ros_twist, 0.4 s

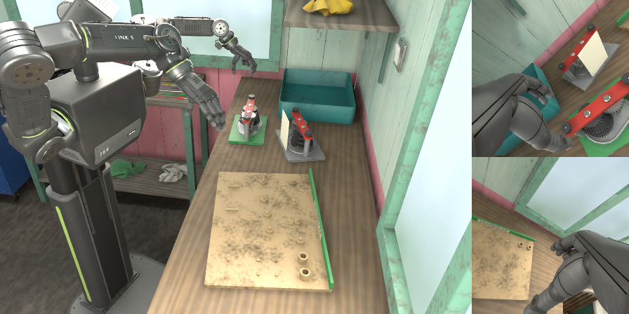R 424 7 416, 0 0 -100, 100 0 0, 81, tips 13 -10 103, 18 89 104, 3 90 105, -11 90 102, -24 88 86. L 199 660 252, -1 1 -100, -94 -33 0, 60, tips 13 -3 104, 20 -75 105, 5 -75 105, -8 -34 55, -18 -33 50. Base. Camera 878 -688 883, -38 72 -57, 88 47 0

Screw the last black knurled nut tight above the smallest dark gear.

right_twist: {linear: {x: 0.000, y: 0.000, z: 0.000}, angular: {x: 0.00, y: 0.00, z: 0.00}}
right_gripper: {position: 0.081}
right_thumb: {thumb_x: 0.000, thumb_y: 0.000, thumb_z: 0.000}
right_index: {index_x: 0.000, index_y: 0.000, index_z: 0.000}
right_middle: {middle_x: 0.000, middle_y: 0.000, middle_z: 0.000}
right_ring: {ring_x: 0.000, ring_y: 0.000, ring_z: 0.000}
right_little: {little_x: 0.000, little_y: 0.000, little_z: 0.000}
left_twist: {linear: {x: -0.002, y: -0.001, z: 0.003}, angular: {x: 0.00, y: 0.00, z: 0.00}}
left_gripper: {position: 0.060}
left_thumb: {thumb_x: 0.000, thumb_y: 0.000, thumb_z: 0.000}
left_index: {index_x: 0.000, index_y: 0.000, index_z: 0.000}
left_middle: {middle_x: 0.000, middle_y: 0.000, middle_z: 0.000}
left_ring: {ring_x: 0.000, ring_y: 0.000, ring_z: 0.000}
left_little: {little_x: 0.000, little_y: 0.000, little_z: 0.000}
cmd_vel: {linear: {x: 0.000, y: 0.000}, angular: {z: 0.000}}
